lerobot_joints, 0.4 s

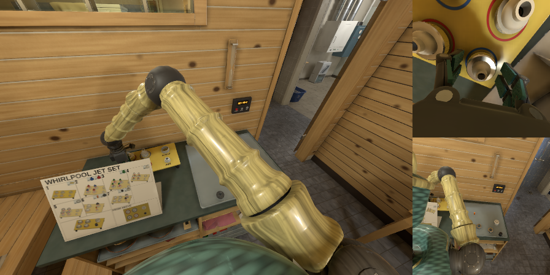R joints 113 -14 34 72 -35 -49 132, 790 216 81, 0 0 -100, -98 -18 0, 77. Torso joints 714. Base. Head -22 40. Camera 129 -32 753, 71 -28 -64, -37 -93 0
{"j1.pos": 112.8, "j2.pos": -14.4, "j3.pos": 34.1, "j4.pos": 71.9, "j5.pos": -35.5, "j6.pos": -48.7, "j7.pos": 131.8, "grip.pos": 69, "t1.pos": 714.3, "forward.pos": 0.0, "left.pos": 0.0, "turn_left.pos": 0.0, "pan.pos": -21.7, "tilt.pos": 40.0}

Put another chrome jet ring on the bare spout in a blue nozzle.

{"j1.pos": 114.2, "j2.pos": -13.6, "j3.pos": 35.4, "j4.pos": 72.8, "j5.pos": -35.9, "j6.pos": -49.8, "j7.pos": 131.9, "grip.pos": 69, "t1.pos": 715.2, "forward.pos": 0.0, "left.pos": 0.1, "turn_left.pos": 0.0, "pan.pos": -21.6, "tilt.pos": 40.0}
